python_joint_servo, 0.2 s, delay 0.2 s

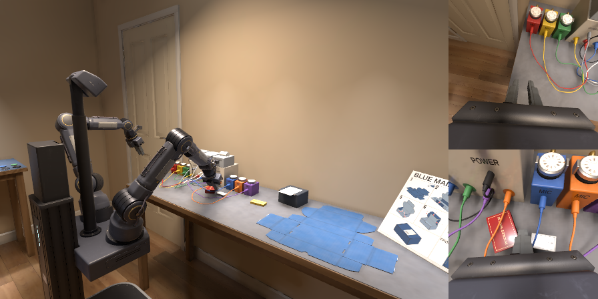R joints 1 35 6 91 -33 24 8, 630 -175 33, 55 16 -82, 27 -96 0, 0. L joints -41 -7 -38 102 -33 58 17, 443 329 205, 47 7 -88, 16 -99 0, 19. Torso joints 371. Base. Camera -435 -1155 560, 74 64 -20, 65 -76 1
right.servo_j([0.024, 0.616, 0.112, 1.588, -0.580, 0.415, 0.138])
right.gripper.move(0.000)
left.servo_j([-0.717, -0.127, -0.664, 1.778, -0.568, 1.019, 0.299])
left.gripper.move(0.019)
torso.move(0.371)
base.move(0.000, 0.000, 0.000)

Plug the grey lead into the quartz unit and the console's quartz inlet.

right.servo_j([-0.083, 0.612, 0.039, 1.642, -0.615, 0.376, 0.244])
